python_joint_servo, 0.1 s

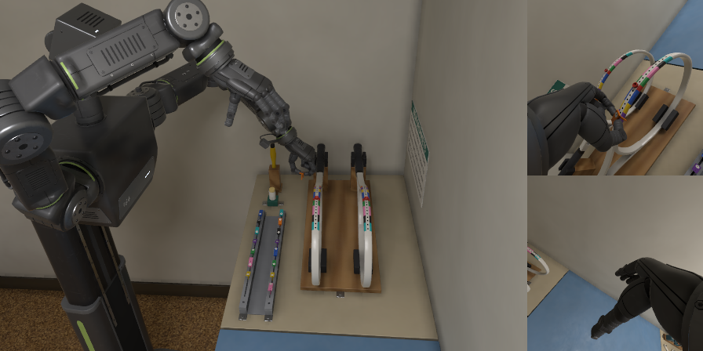R joints 161 31 -125 90 -60 75 -133, 483 -142 722, 0 0 -100, 100 0 0, 81, tips 13 -10 103, 18 89 104, 3 90 105, -11 90 102, -24 88 86. L joints 96 77 -111 120 58 -47 45, 483 303 310, -1 0 -100, -98 19 1, 3, tips 15 -27 90, 15 -48 92, 5 -38 53, -9 -36 47, -18 -35 43. Torso joints 892. Base. Camera 683 -836 1097, -23 80 -56, 97 22 -8
right.servo_j([2.807, 0.534, -2.189, 1.573, -1.054, 1.317, -2.329])
right.gripper.move(0.081)
right.move_thumb(0.013, -0.010, 0.103)
right.move_index(0.018, 0.089, 0.104)
right.move_middle(0.003, 0.090, 0.105)
right.move_ring(-0.011, 0.090, 0.102)
right.move_little(-0.024, 0.088, 0.086)
left.servo_j([1.669, 1.350, -1.933, 2.090, 1.008, -0.822, 0.782])
left.gripper.move(0.003)
left.move_thumb(0.015, -0.027, 0.090)
left.move_index(0.015, -0.048, 0.092)
left.move_middle(0.005, -0.038, 0.053)
left.move_ring(-0.009, -0.036, 0.047)
left.move_little(-0.018, -0.035, 0.043)
torso.move(0.892)
base.move(0.000, 0.000, 0.000)

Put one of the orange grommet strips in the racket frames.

right.servo_j([2.806, 0.534, -2.189, 1.572, -1.054, 1.317, -2.329])
left.servo_j([1.574, 1.282, -1.921, 1.971, 0.766, -0.840, 1.141])
left.gripper.move(0.000)
left.move_thumb(0.016, -0.033, 0.088)
left.move_index(0.016, -0.043, 0.090)
left.move_ring(-0.009, -0.036, 0.046)
